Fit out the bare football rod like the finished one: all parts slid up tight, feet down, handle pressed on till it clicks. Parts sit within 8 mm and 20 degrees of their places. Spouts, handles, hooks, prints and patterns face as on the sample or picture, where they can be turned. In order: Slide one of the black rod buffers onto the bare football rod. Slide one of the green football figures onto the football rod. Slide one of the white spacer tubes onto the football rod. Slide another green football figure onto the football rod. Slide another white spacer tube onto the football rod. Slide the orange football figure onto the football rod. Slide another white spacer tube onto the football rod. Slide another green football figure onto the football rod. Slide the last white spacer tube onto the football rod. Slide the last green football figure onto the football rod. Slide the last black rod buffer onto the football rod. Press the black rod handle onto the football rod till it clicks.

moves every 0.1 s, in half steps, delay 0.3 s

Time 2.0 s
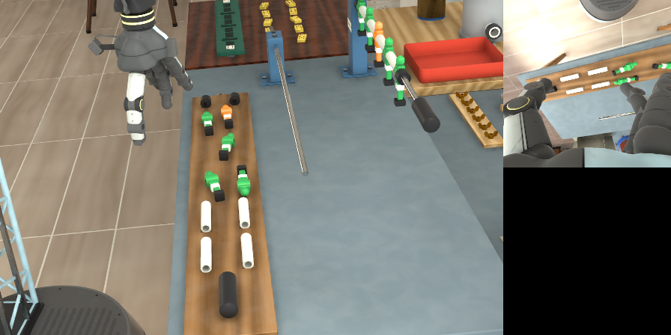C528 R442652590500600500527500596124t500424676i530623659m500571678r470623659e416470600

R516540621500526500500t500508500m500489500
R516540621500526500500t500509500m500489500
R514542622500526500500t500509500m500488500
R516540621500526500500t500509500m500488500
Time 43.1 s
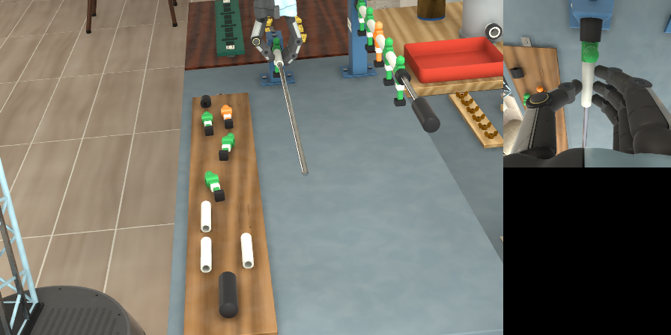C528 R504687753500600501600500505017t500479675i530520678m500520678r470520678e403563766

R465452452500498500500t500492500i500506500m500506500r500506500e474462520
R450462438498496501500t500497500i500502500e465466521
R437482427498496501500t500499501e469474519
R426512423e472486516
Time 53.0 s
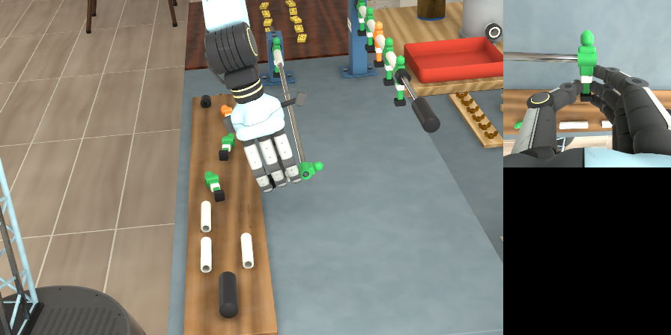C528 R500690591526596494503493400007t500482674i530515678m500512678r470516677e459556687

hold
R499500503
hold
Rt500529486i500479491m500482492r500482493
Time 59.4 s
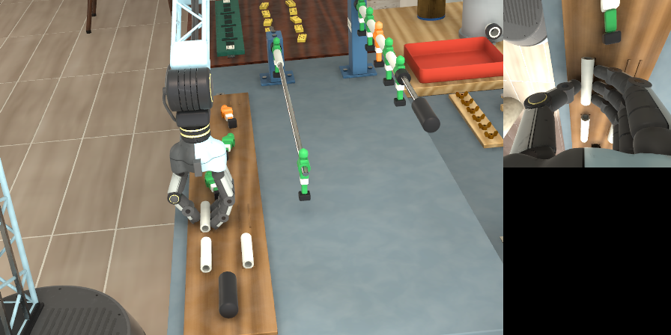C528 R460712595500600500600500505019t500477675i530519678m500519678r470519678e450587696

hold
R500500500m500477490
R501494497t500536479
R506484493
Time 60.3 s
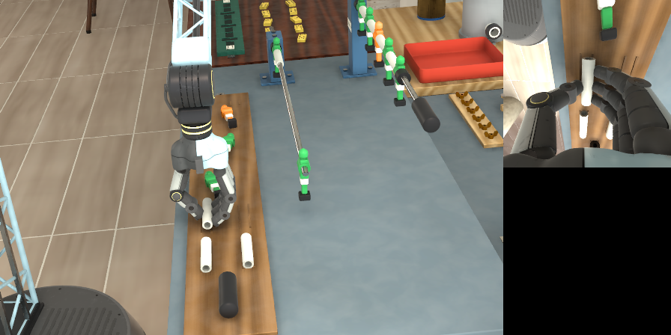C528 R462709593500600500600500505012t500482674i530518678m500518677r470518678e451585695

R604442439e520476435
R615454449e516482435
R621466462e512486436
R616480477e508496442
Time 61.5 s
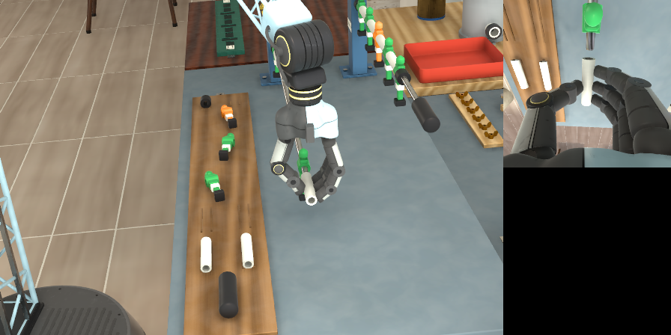C528 R514686572499600500600501505012t500482674i530518678m500518677r470518678e459576665

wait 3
R499500503
R500500506
R499502509
R497502514
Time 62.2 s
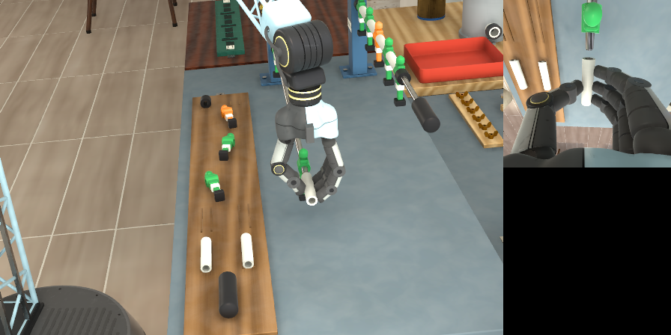C528 R514686572500600500600500505012t500482674i530518678m500518677r470518678e459576666

R498502520
R499500524
R498500527t500535480i500476489r500476489e497502525
R497500534e499500529
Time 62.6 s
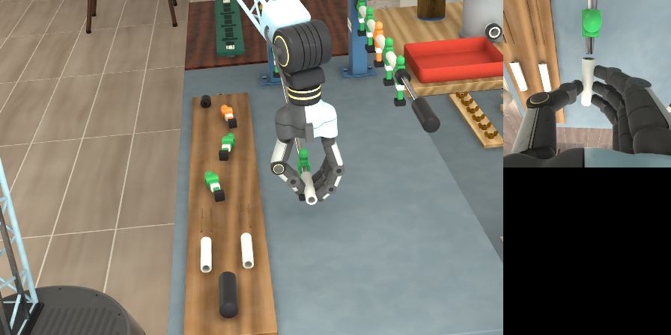C528 R513687574500600500600500505012t500482674i530518678m500518677r470518678e459576667

R497500538e496500536
R497500545e496498541
R497500555e494496548
R495500565e493494555
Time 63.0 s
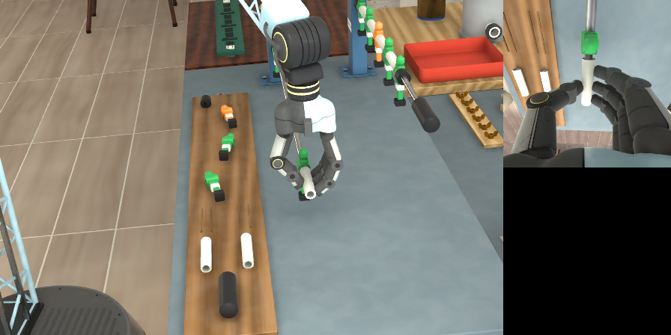C528 R513687580500600500600500505012t500482674i530518677m500518677r470518677e459575673

R495500576e490494563
R495500587e486490571
R494500598e481492579
R493500612503500501500e476492586
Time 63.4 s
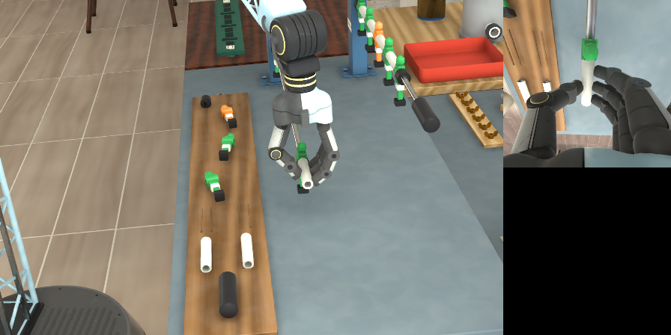C528 R513687590500600500600500505012t500482674i530518678m500518677r470518677e457574683

R494500620e472490588
R493500622e466488590
R492500620e462490590
R492500620e460488586
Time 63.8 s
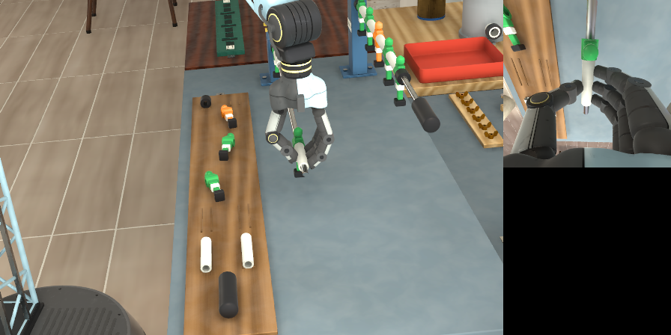C528 R512687609500600500600500505012t500482674i530518678m500518677r470518677e454573699

R493500622e459484582
R493500622e455484580
R493500622e452488577
R493500622e450490573
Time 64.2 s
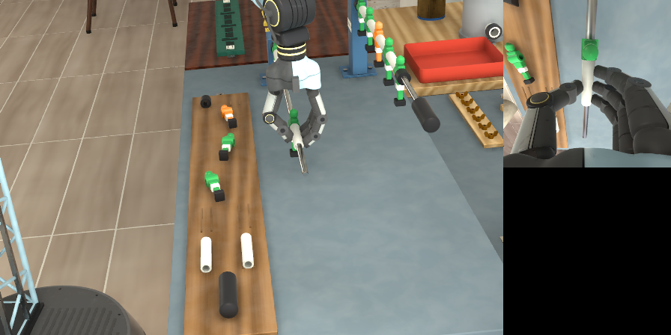C528 R510687633500600500600500505012t500482674i530518678m500518677r470518677e446570718

R493500622e451488568
R493500622e451486564
R493500622e451486560
R493500622e452488555
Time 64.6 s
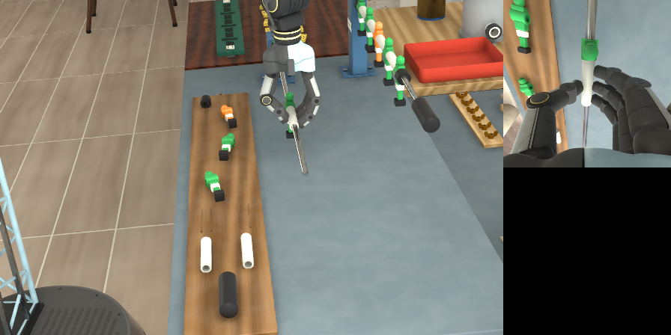C528 R509687657500600500600500505012t500482674i530518678m500518677r470518677e437568734

R493500622e449488554
R493500622e451492549
R493500622e448490548
R493500618e452492542
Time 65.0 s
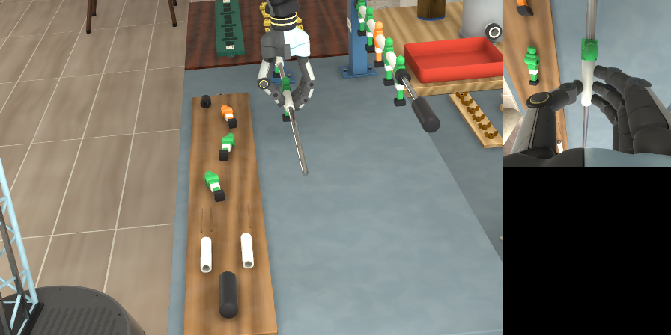C528 R508687681500600500600500505012t500482674i530518678m500518677r470518677e427566746

R493500612e458496535
R495500596e464496528
R495500576e475498519
R496498554
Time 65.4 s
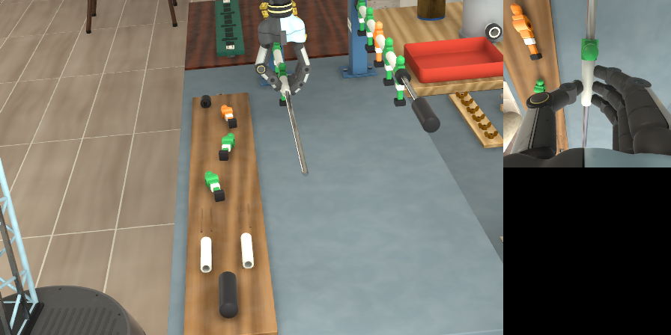C528 R507687705500600500600500505012t500482674i530518677m500518677r470518677e417565756

R499500533t500534481i500475489m500476489
R500500520
R499498513
hold
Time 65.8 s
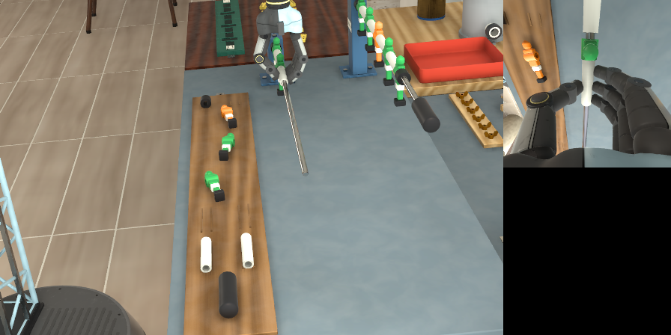C528 R506687721500600500600500505012t500482674i530518678m500518677r470518677e411564760

hold
R499500507t500518492i500487495m500488495r500487495
Rt500499500i500499500m500499500r500499500
R500500504i500501500m500501500r500501500
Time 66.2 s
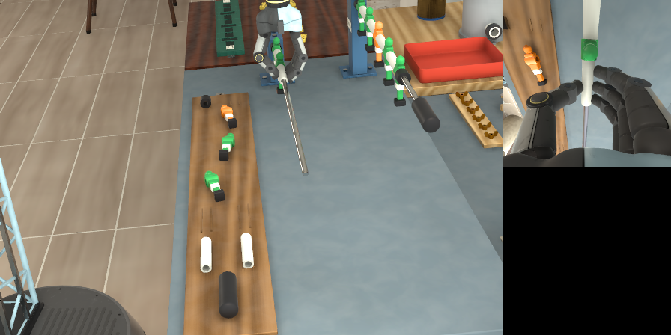C528 R506687722500600500600500505012t500482674i530517678m500518677r470518677e411564761

hold
Rt500500499i500501500m500501500r500501500
R499498498
R496488495t500496500i500505500m500505500r500505500
R490476491t500489501i500510500m500510500r500510500
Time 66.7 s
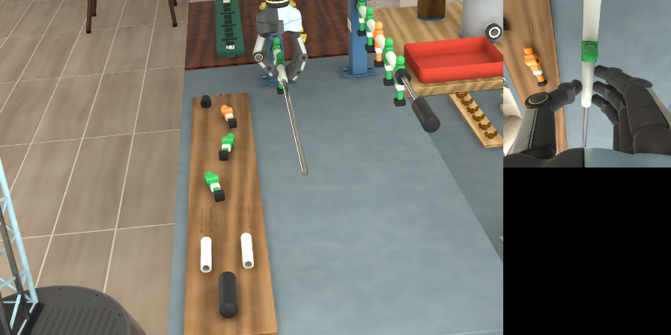C528 R506687723500600501600500505017t500480674i530520678m500520678r470520678e411564761

R480460484500498500500i500510500r500510500e483474516
R468452476t500493501i500506500m500505500r500506500e476470521
R453464470498498501500t500497501i500501500r500501500e471472523
R439486467498496501500e468482522
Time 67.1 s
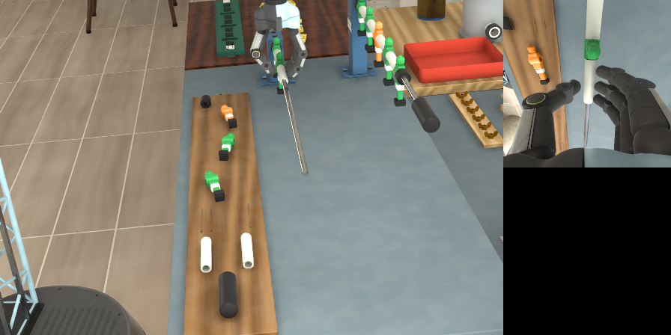C528 R504683722500600501600500505028t500474674i530526678m500526678r470526678e410561761

R426522468t500499501e465500521
R419550473e465518519
R418572480499496503500e464534517
R423576487e465540515
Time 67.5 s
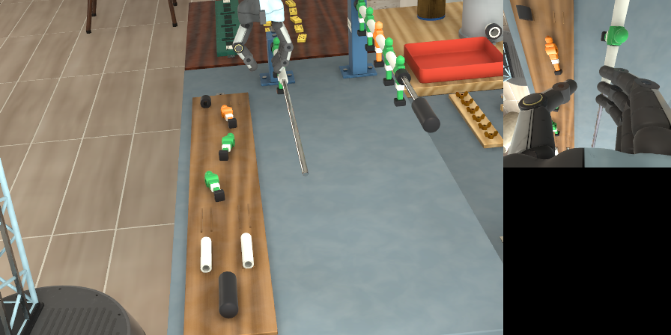C528 R493678715500600500600500508036t500469675i530529678m500529678r470529678e405556766

R434574493500498500500e470540511
R445566497500498500500e474540506
R461550499
R476532499
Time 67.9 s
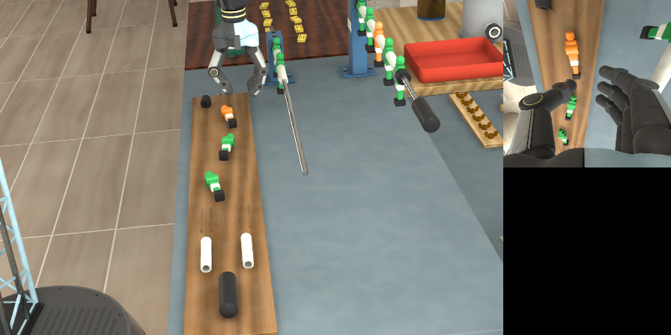C528 R477693712500600500600500510037t500469676i530529678m500529678r470529678e398562770

R489514500
hold
hold
hold
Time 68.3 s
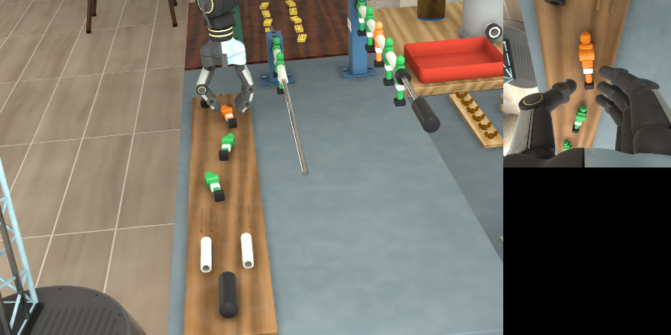C528 R469702712500600500599500510037t500469676i530529678m500529678r470529678e393568771

hold
R500500500
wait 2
R503500501500492500500t500504500i500496500m500497500r500497500
R506504504500486500500t500505500i500495500m500496500r500495500
R508516503500482500500m500496500
R507528501500484500500t500509498i500496499m500496499r500496499e515514489
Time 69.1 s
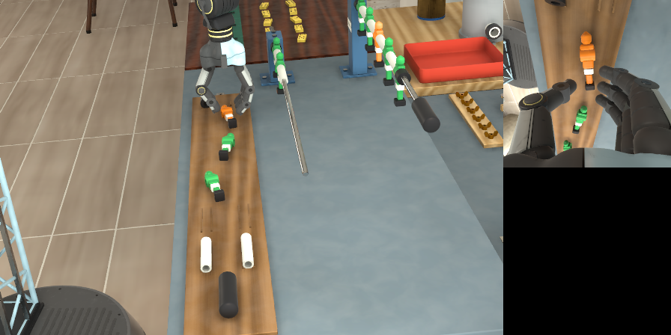C528 R469702712500600500599500511037t500469676i530529678m500529678r470529678e393568771

R504536500500490500500t500501500i500499500m500499500r500499500e525500487
R503538501m500499500e523500488
R500528500e518500490
R498516501e515490494
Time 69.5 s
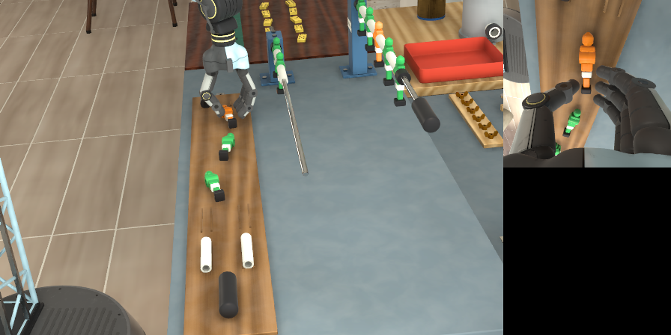C528 R471707713500600500597500522026t500475675i530524678m500524677r470524678e394571770

hold
hold
R500500500
hold
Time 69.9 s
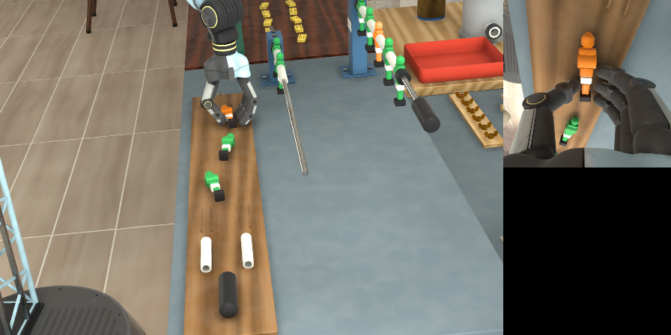C528 R471712713500600500597500523027t500474676i530524678m500524678r470524678e399570767

Rt500501500i500498500r500499500
R500502500t500505500i500495500m500496500r500495500
hold
Rt500505500i500495500r500495500
Rt500505500i500495500m500496500r500495500
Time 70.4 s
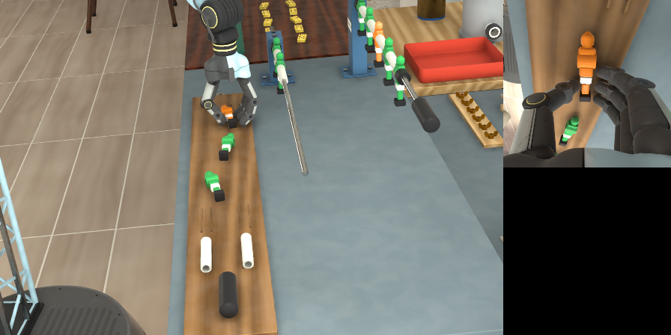C528 R471712713500600500597500523026t500474676i530523678m500524678r470524678e399569767

Rt500505500i500495500m500496500r500495500
Rt500499500i500495500r500495500
Rt500499500i500500499m500496501r500501500
Ri500501499m500496500
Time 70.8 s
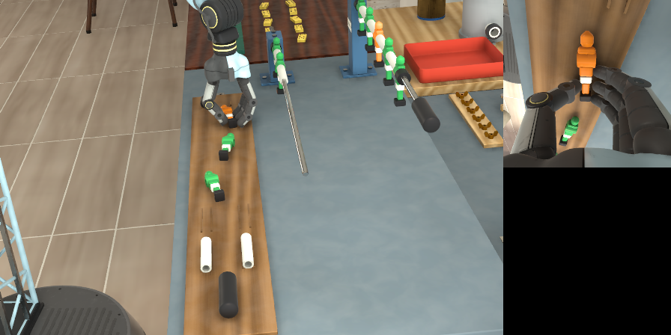C528 R471712713500600500597500523017t500479676i530518678m500519678r470518678e399569767

Rm500496501
Rm500495500
Rm500495500
Rt500501500m500499500r500499500
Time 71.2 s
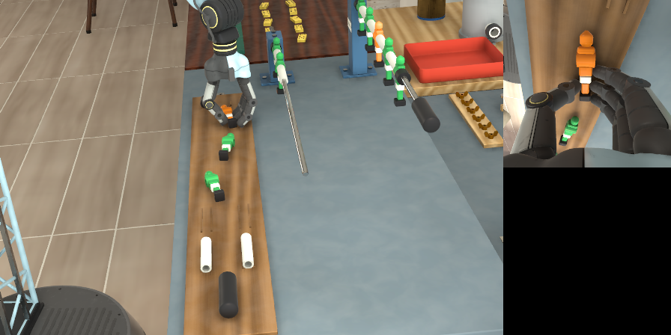C528 R471712713500600500597500523014t500478676i530518678m500515678r470518678e400569767

R498496496t500517493i500493497m500492496r500491497
R498488490500502500500t500532484i500484494m500484492r500483493
R500472474499510498500t500541475i500478491m500477488r500477490
R502456454499518498500e516472496
R504444427500526496500t500538477i500479491m500476489e528468488
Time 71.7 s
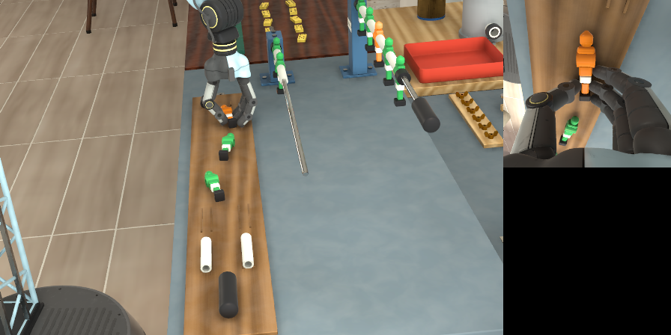C528 R471712713500600500597500523010t500479676i530517677m500513678r470517678e400569767

R508442406500534494500r500477490e540464481
R514450388500540494500e556472468
R519460381500542496500e566480457
R523468375500542496500e572490448
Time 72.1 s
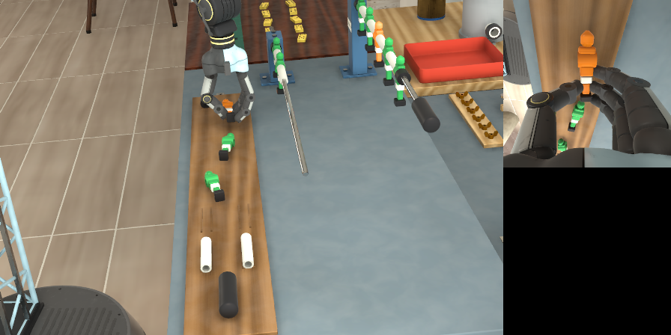C528 R471703704502600500599498511007t500482674i530516677m500512678r470517677e403564766

R525472374501540493500e575492440
R525474373501540493500e576494433
R525474373501542493500e575490430
R527476374501542493500e571492427
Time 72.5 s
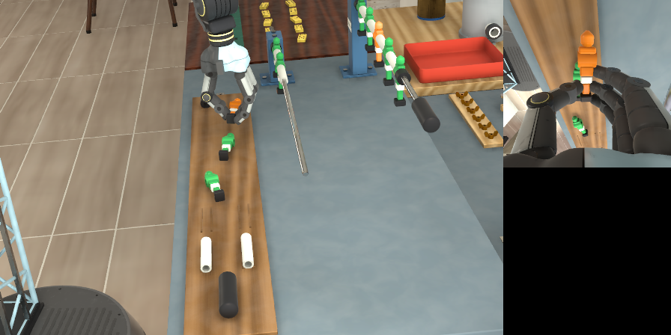C528 R475694679506600499598494481007t500482674i530516677m500512678r470517677e416559758

R527474374501540493500e572490418
R525474374503540492500e569490412
R525474374503540492500e564492410
R525474374503542492500e560492405
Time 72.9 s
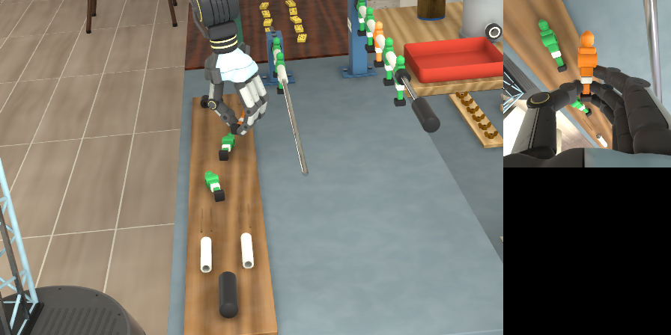C528 R480689652511599498587489452007t500482674i530516677m500512678r470517677e432557742

R525474374505542491500e558488400
R525476374505540491500e555484392
R525476374505540491500e548484393
R528474375505540491500e541484396
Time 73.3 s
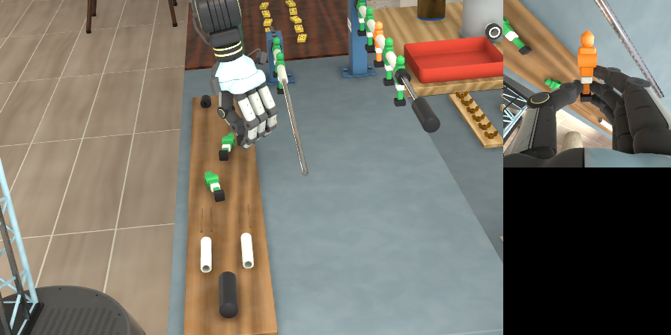C528 R486683625515599496568487428007t500482674i530516677m500512678r470517677e446555722

R526480381505540491500e535492392
R528498397507540491500e526500407
R531522420507540491500t500537478i500478490m500476488e519512416
R531548455505536491500e511526439
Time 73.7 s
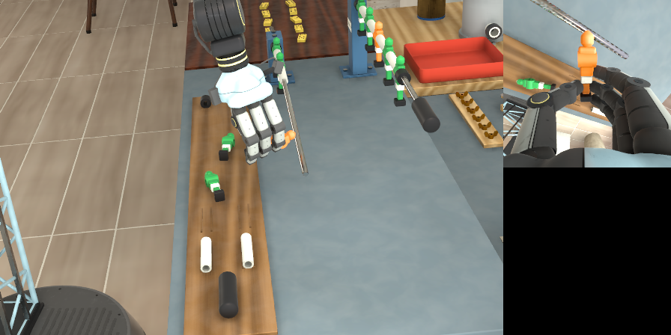C528 R491678598520598495543487411007t500482674i530516677m500512678r470517677e456552699

R531556481505530491500e504530464
R521554498504522494500e500534480
R513540505502514495500
R507520506
